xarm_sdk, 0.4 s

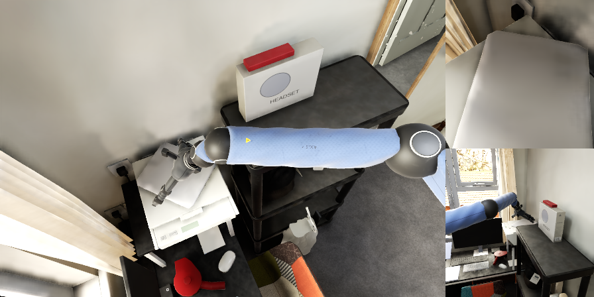R 974 472 198, 43 47 -77, 74 -67 1, 152, tips 0 -119 157, 15 118 160, -15 118 160. Camera 436 393 1080, 52 -12 -84, -38 -92 -10
arm.set_servo_cartesian([973.9, 472.0, 198.0, 179.4, -39.3, 48.4])
arm.set_gripper_position(850)
arm.move_thumb(0.0, -118.7, 156.6)
arm.move_index(15.2, 118.1, 160.4)
arm.move_middle(-15.2, 118.0, 160.3)

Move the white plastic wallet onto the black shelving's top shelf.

arm.set_servo_cartesian([986.3, 456.0, 164.5, 176.6, -38.5, 46.2])
arm.move_thumb(0.0, -118.9, 156.5)
arm.move_index(15.2, 118.5, 160.2)
arm.move_middle(-15.2, 118.2, 160.1)
